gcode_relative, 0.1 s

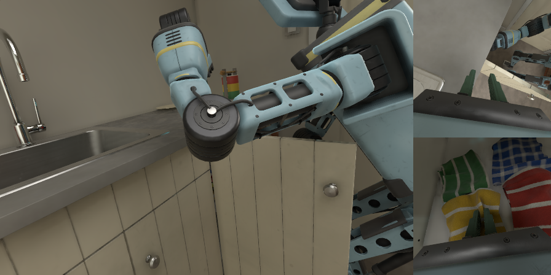R 610 22 547, 74 1 -67, 2 -100 1, 10. L 473 253 1011, 8 -46 -88, -98 -17 0, 30. Base. Camera 99 819 1064, 53 -80 -26, -85 -52 -12

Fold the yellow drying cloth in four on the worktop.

T1 G91 G1 X0.3 Y-1.1 Z4.8 A-1.6 B0.0 C0.0 S5.4
